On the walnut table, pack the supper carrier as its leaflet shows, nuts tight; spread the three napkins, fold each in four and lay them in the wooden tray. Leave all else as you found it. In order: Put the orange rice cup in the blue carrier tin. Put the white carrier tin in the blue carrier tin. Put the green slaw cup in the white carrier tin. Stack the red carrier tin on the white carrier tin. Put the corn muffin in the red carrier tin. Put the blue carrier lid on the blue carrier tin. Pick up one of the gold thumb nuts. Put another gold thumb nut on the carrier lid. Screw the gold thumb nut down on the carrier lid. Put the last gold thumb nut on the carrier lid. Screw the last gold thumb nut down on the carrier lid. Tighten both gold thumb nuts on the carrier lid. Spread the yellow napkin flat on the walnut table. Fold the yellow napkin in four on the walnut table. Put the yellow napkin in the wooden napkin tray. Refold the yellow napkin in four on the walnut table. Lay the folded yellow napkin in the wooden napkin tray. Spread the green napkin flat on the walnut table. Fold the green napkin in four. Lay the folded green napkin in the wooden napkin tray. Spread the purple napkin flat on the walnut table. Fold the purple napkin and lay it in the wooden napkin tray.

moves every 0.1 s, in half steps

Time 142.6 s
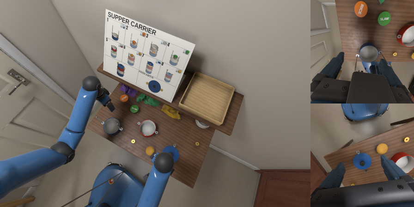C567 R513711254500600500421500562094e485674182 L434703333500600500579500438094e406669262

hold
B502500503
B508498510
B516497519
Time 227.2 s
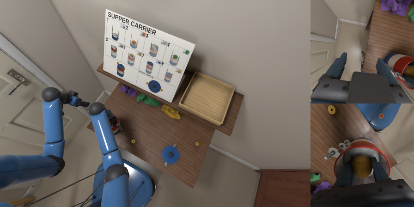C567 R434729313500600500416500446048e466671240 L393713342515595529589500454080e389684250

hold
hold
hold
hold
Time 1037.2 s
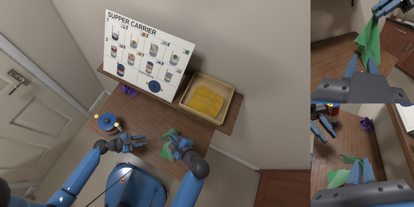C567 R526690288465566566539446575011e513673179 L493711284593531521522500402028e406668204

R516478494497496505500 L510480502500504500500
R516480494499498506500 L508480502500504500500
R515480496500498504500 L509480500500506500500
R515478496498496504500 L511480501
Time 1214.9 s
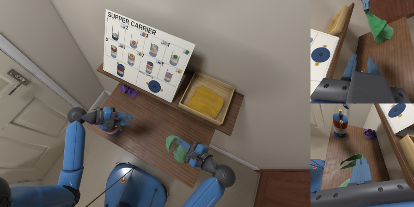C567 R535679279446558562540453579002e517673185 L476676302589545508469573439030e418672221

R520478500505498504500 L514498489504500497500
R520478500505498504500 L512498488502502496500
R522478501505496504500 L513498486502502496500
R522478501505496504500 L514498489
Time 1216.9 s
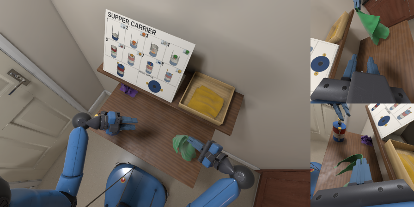C567 R544670280441550563540450577002e525672192 L482676297591541508470576442030e416672216

hold
hold
hold
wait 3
R500500500500502500500 L500500500498498499500
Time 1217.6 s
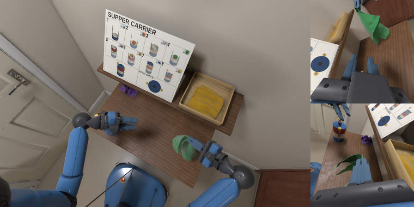C567 R544670280441550563540450577002e525672192 L482676297591541508470576442030e416672216

R497500501498506499500 L501502498496496498500
R496498503498508499500 L502502496494496499500
R496498503498510499500 L501502494489494499500
R496500505496512498500 L501504494487492499500
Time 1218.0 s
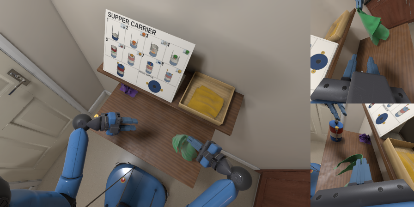C567 R543670280445552566545451575002e523672190 L482676296591541509474573436030e416671215

R493500506496516498500 L502506492486492498500
R493500506497518496500 L503506493484490497500
R495500506495520496500 L504508491482488496500
R493500506495522497500 L503508488481488498500
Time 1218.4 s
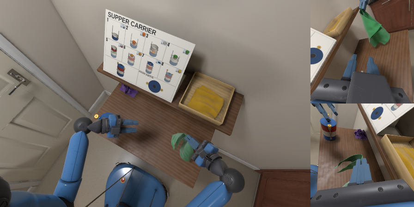C567 R542670282456555571554453570002e519673187 L483678294591540512481564426030e415671211

R493500506495522497500 L502508490481488498500
R493502506495520496500 L504506491481488498500
R495500506495522496500 L504508491481488498500
R495500506495522497500 L502508490479488497500
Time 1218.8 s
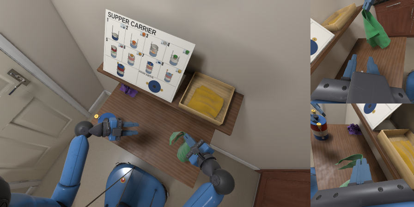C567 R540670283470559575564454562002e516673183 L484680292590540514489553416030e414670208

R493500506495522497500 L502508490479488497500
R493500506494522495500 L504508491481488498500
R493500506494522495500 L504508491481486498500
R493500506495520496500 L502508490481486498500
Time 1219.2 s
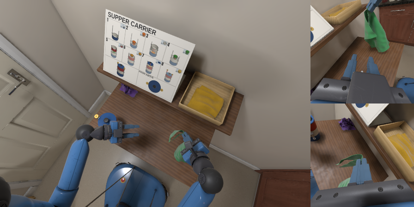C567 R539671284485564576572454553002e513673180 L484682290590541517499539408030e412669204

R493502506495520497500 L502508490481488498500
R494500504495522497500 L504508491481488498500
R494500504495522497500 L504508491480488495500
R493500506495522496500 L502508490480488495500
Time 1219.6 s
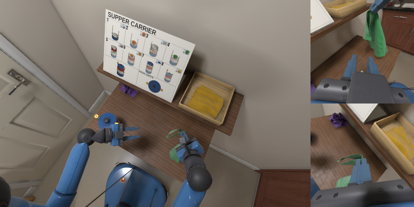C567 R537671285498567574579455542002e513673178 L485684288589541519509525404030e410668202

R493500506495522496500 L502508490481488498500
R492500503495520497500 L504506491481488498500
R492500503495520497500 L504506491481488498500
R495500502495518497500 L502508492483490499500
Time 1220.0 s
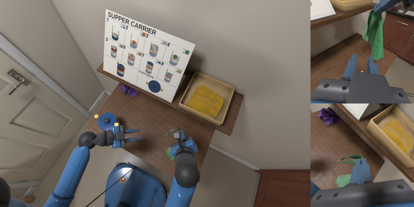C567 R536671286510569571583454533002e514673178 L486685286588543521517512402030e407667199

R496500503495516497500 L502506492486490498500
R496500503496514498500 L503506495487492499500
R495500502497512496500 L503504495490494498500
R497500501497508496500 L502504496492496498500
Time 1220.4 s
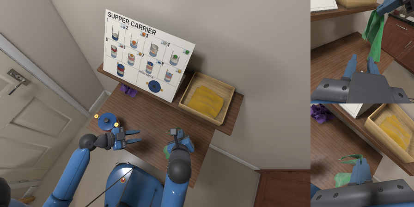C567 R535671287520571567585453524002e514673181 L486687285587543522524502403030e406666198

R497500501498506499500 L500502496494496499500
hold
hold
L500500500
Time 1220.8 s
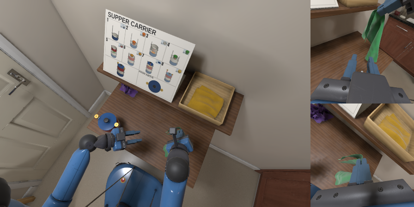C567 R534671287521572567585453523002e514673181 L486687285587544523525500403030e405666198

hold
hold
hold
hold
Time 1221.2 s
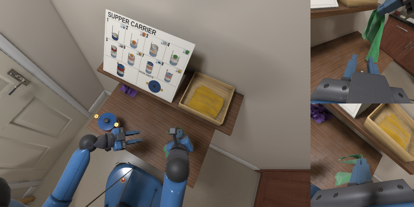C567 R535671287521572567585453523002e514673181 L486687285587543523525500403030e405666198

hold
hold
hold
hold
hold
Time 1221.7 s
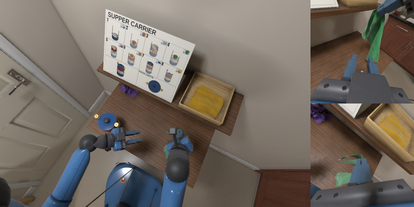C567 R535671287521572567585453523002e514673181 L486687285587543523525500403030e405666198

hold
hold
L502500501
L505502503501502498500
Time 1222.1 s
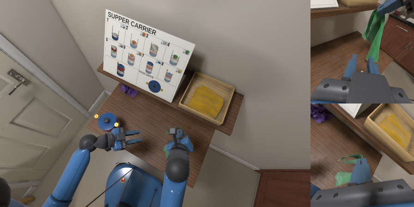C567 R535671287521572567585453523002e514673181 L486687285587543523525500403030e405666198

L510504502500502496500
L512506503501502494503
L517508506502504492500
L521508508502506490504
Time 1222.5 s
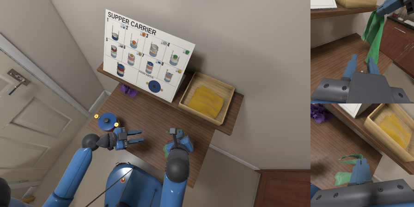C567 R535671287521572567585453523002e514673181 L489688286590539521523499403033e405667200

L523510508501508487500
L523510508501508487500
L523510508502506490500
L523512507502506490504
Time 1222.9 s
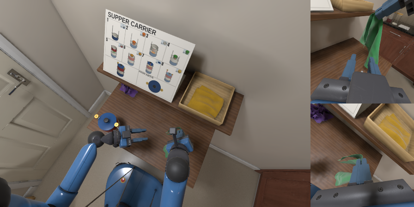C567 R535671287521572567585453523002e514673181 L494691288594531516518499402034e407668205

L523510508503506488500
L523510508501506487500
L523510508501506489500
L523510507502506492500
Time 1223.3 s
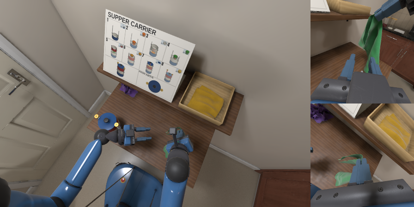C567 R535671287521572567585453523002e514673181 L500693289597522512513499401038e409670211

L523508507502504492500
L522506506501504494503
L522504504502502496500
L523506502501502498500
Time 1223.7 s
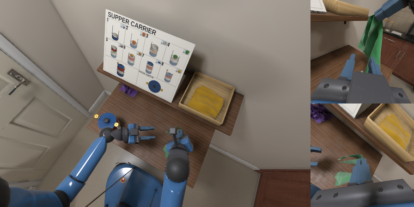C567 R535671287521572567585453523002e514673181 L505695291598518510510500401038e410671215

L523504502
L523504502
L520504500
L515502500
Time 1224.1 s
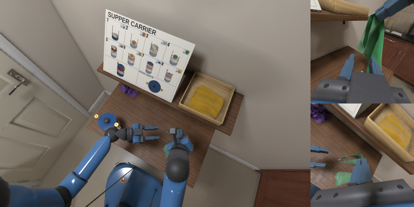C567 R535671287521572567585453523002e514673181 L510696291598517509509500400041e411672219

L508500502
L504500500
hold
hold
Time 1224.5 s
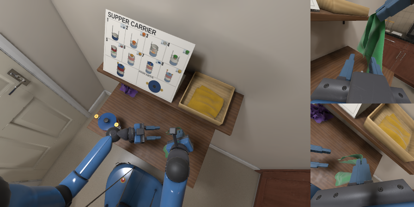C567 R535671287521572567585453523002e514673181 L511696291598517509509500400041e411672220

hold
L502500501
L506500501
L511502501
L514504502
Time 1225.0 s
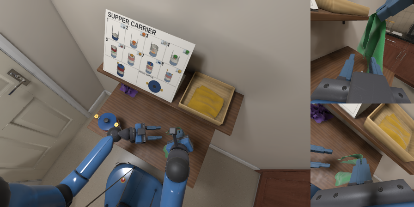C567 R535671287521572567585453523002e514673181 L513697291598517509509500400041e412672220

L517504501
L517502501
L517502501
L517504501
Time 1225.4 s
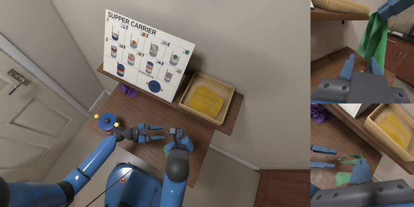C567 R535671287521572567585453523002e514673181 L517697292598517509509500400041e413672223

L517504501
L517502501
L517502501
L517504501
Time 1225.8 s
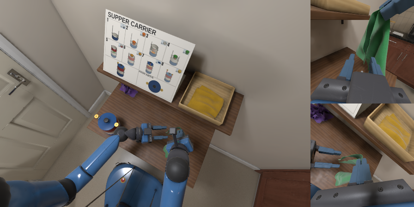C567 R535671287521572567585453523002e514673181 L521698292598517509509500400041e414673225

L517504501
L514502502500500500497
L511502501
L506502501
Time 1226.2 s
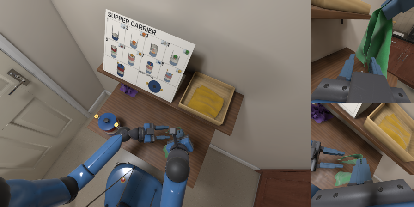C567 R535671287521572567585453523002e514673181 L524699293598517509509500400038e416673227

hold
L500498500
L500498500500500500497
hold
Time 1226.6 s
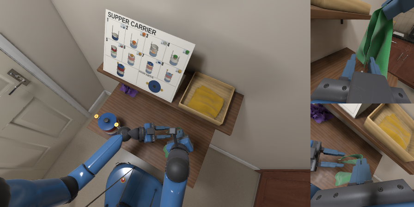C567 R535671287521572567585453523002e514673181 L524699293598517509509500400035e416673228

L500500500500500500495
hold
L500500500500500500496
hold
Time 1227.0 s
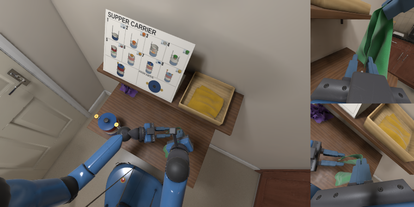C567 R535671287521572567585453523002e514673181 L524699293598517509509500400026e416673228

L500500500500500500495
hold
L501498498500500500495
hold
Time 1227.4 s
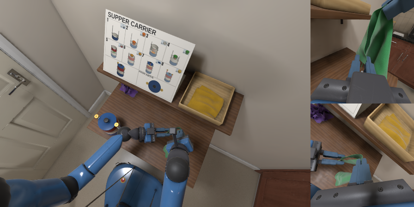C567 R535671287521572567585453523002e514673181 L524699293598517509509500400016e416673228

L498500499
L498500499500500500494
hold
hold
hold
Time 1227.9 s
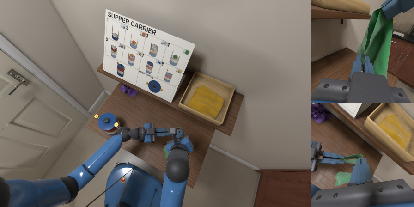C567 R535671287521572567585453523002e514673181 L524699293598517509509500400010e416673227

L500500500500500500497
hold
L500500500500500500505
hold
L500498500501500498497
hold
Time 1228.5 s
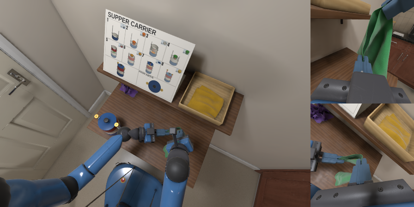C567 R535671287521572567585453523002e514673181 L524699293598517509509500400004e416673227

hold
L500500500500500500497
L500500500500500500497
hold
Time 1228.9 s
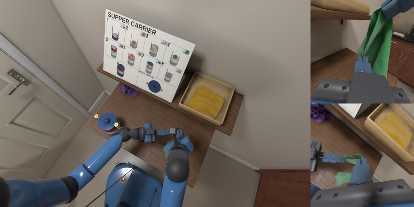C567 R535671287521572567585453523002e514673181 L524699293598517509509500400002e416673228

hold
L500500500500500500504
hold
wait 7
L498498499499500502500
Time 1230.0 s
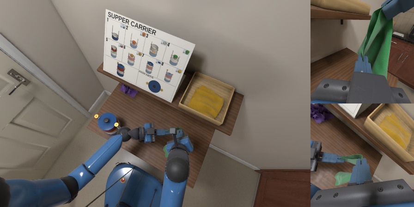C567 R535671287521572567585453523002e514673181 L524699293598517509509500400002e416673228

R503498499500498500500 L498496499501500503500
R503498499502494501500 L497494501504500506500
R504498497504492500500 L497492501506500507500
R504498497504490500500 L498492499507500510500
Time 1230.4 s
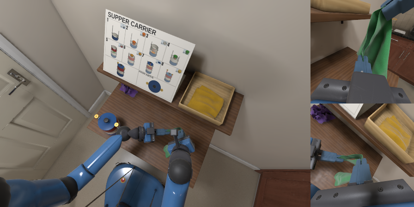C567 R535671287518570569584453526002e514673180 L523698293597521510509503400002e415673227

R505498498504486500500 L498488499507500512500
R506498496504484500500 L496486503507500512500
R508496497506482501500 L495484502508500515500
R508496497506482501500 L496484500510500516500
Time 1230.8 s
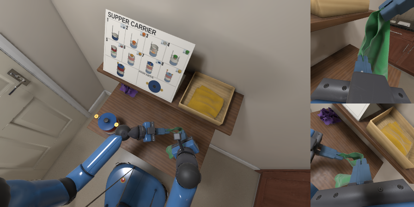C567 R537670286509568573581452535002e513673178 L522694293594531511509510401002e415673226

R508496497506482501500 L496484500510500516500
R506496496506482501500 L495484502510500516500
R507498494504482500500 L494484504510500516500
R507498494504482500500 L495484502508502515500
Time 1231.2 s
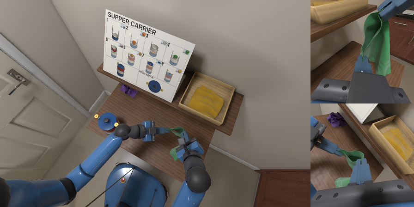C567 R538670285498564576575450544002e513673177 L521691294590541514507519402002e415673226

R508496497506480501500 L496484503508502515500
R508496497506480501500 L496484503510500516500
R507498494506482501500 L495482502510500516500
R507498494504482500500 L493482501510500516500
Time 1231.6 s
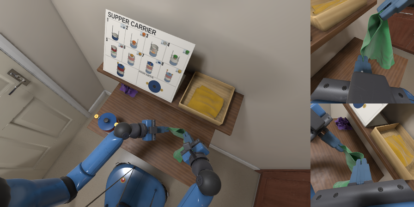C567 R540669284487561578569449552002e512673178 L520687294585550517503527404002e416673228

R507496494504482502500 L495484502510500516500
R508496497505482503500 L497482501510502516500
R509498495506482501500 L500480500512502517500
R509498495504484502500 L500482500512502517500
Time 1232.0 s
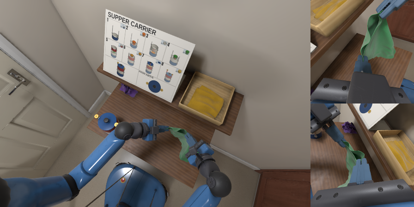C567 R542669283475557578562447558002e514673181 L520683294578559521499535406002e418673230

R509496495504484502500 L501482498512504517500
R509496495505484503500 L504478497512506517500
R511496494505484503500 L504478495514506518500
R511496494503484504500 L504478497514504518500
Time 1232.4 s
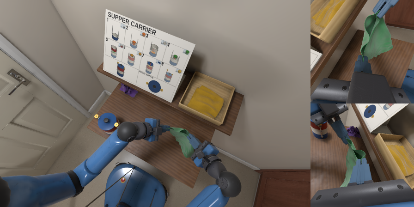C567 R544668282464554576555446564002e517673184 L520679294571566524490544411002e422673233

R511496494503486504500 L505478498514504518500
R511498496505486503500 L505478498514506518500
R509498495505484503500 L504478497513506519500
R510496493505484504500 L504478497511506518500
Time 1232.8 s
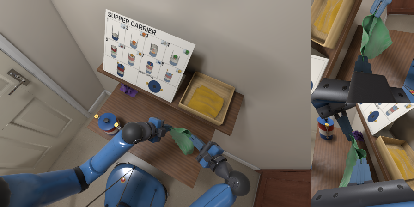C567 R546667281454550573549445568002e521673188 L521674293562573529480550416002e427672237

R511496494505486504500 L505478498512504517500
R511496494504486502500 L506476496514504518500
R510496493504484502500 L504476497514506518500
R511496492505486503500 L504478497512506517500
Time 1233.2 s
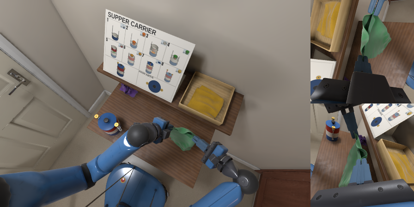C567 R548667280445546569542444571002e525672191 L523669293554577534470555422002e434671240

R510496493504488502500 L504482497511504514500
R509498495502490501500 L503484499509502513500
R508498497502492501500 L500488500507502510500
R504500497502496501500 L500490500504502506500
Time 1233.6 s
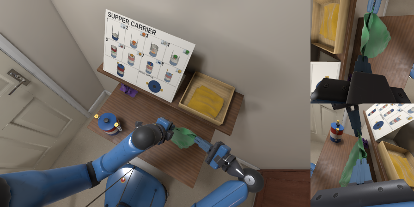C567 R550666279439544566538443573002e529671193 L523666292549579537464557426002e440670242

R504500497500498500500 L498494499503502504500
hold
hold
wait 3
R503494499501502498500 L499494502502498501500
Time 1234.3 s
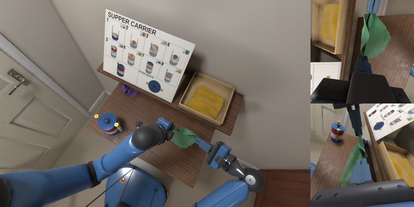C567 R550666279438543565537443573002e529671194 L523666292548579537462557427002e440670242

R503488499 L499488502504498500500
R504480500504502495500 L501478503505500498500
R506468501507502494500 L501470503508500497500
R508458502508502493500 L504458502511498496500
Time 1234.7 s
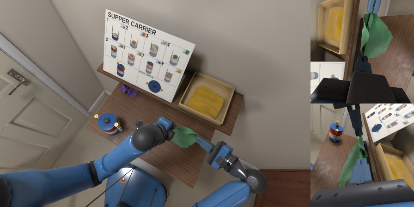C567 R550663279439543567537440571002e530671194 L524662292549578540463560429002e442669242

R508450502509502491500 L505450503511498496500
R509446500511504492500 L505446503511498494500
R509444500512504493500 L507444503514498493500
R510442502511502492500 L507442503513498495500
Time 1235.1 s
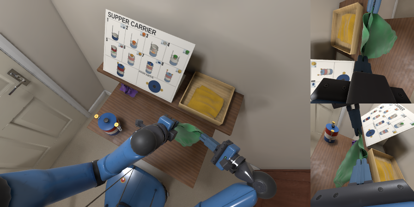C567 R552651279443540572534432565002e533670196 L526650293551571548466568435002e447668243

R510442502511502490500 L506442501513498495500
R510442502513504491500 L506444501514498493500
R508444502512504493500 L507442503514498493500
R508442502511504492500 L507442503513498495500
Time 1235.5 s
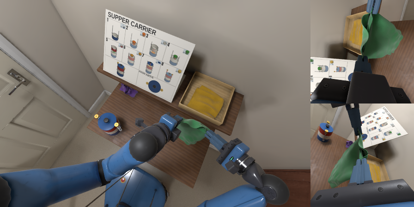C567 R554638280446537576530425559002e537668199 L528638293554564555470575442002e453665244

R508442502511504492500 L505442503513498495500
R507444503512502493500 L505444503511498494500
R507444503512502493500 L506444505511498494500
R508444506510504493500 L506444507511500494500
